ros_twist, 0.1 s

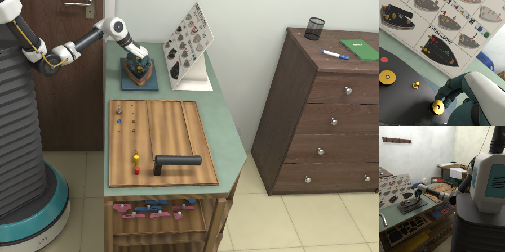R 537 -305 77, 1 0 -100, 75 -66 0, 30, tips 15 26 124, 25 72 126, 7 70 126, -10 40 66, -22 39 60. Base. Camera -530 -1423 979, 64 47 -61, 67 -73 13

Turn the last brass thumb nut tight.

twist: {linear: {x: 0.060, y: -0.049, z: 0.003}, angular: {x: 0.00, y: 0.00, z: 0.00}}
gripper: {position: 0.025}
thumb: {thumb_x: 0.000, thumb_y: 0.000, thumb_z: 0.000}
index: {index_x: 0.000, index_y: 0.000, index_z: 0.000}
middle: {middle_x: 0.000, middle_y: 0.000, middle_z: 0.000}
ring: {ring_x: 0.000, ring_y: 0.000, ring_z: 0.000}
little: {little_x: 0.000, little_y: 0.000, little_z: 0.000}
cmd_vel: {linear: {x: 0.000, y: 0.000}, angular: {z: 0.00}}
